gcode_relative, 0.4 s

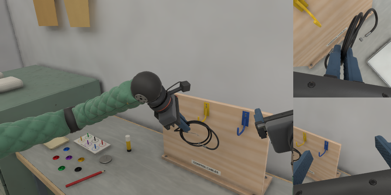R 746 -337 1313, 84 54 -7, 53 -76 38, 110. L 782 -27 1139, 61 -13 -78, -62 -69 -37, 7. Camera 281 -494 1508, 56 75 -36, 78 -62 -7

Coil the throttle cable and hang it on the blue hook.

T1 G91 G1 X-0.1 Y-0.4 Z0.2
T2 G91 G1 X22.5 Y-80.1 Z-1.6 A-0.5 B0.8 C-2.7 S0.2
